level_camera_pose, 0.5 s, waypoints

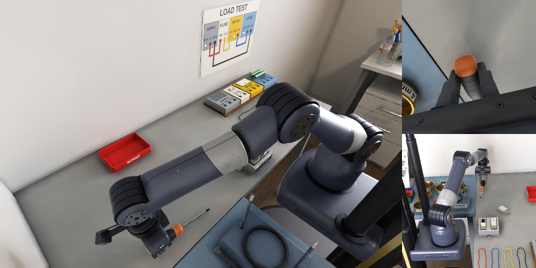R -84 589 255, 11 99 9, -64 0 77, 29. Base. Camera 637, 3 65 76, 100 -5 0
R479647314511599509436500577029 B500500500

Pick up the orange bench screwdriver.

R479618319483597481428501570000
